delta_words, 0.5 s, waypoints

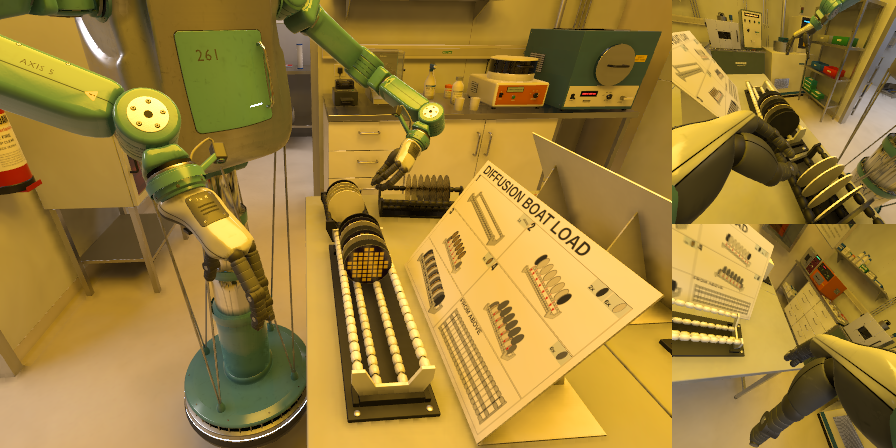R -127 305 356, 0 100 0, 75 0 -66, 96, tips 15 -12 123, 21 106 124, 4 106 125. L 110 370 880, -71 71 6, -1 -10 100, 7, tips 15 -36 124, 21 -58 126, 4 -58 125. Base. Camera 517, 0 50 87, 100 -1 0

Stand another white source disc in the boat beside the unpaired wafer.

R right 0 L left 48 down 48 near 3 tipaway 0 close 1t500500500m500500500 B500500500
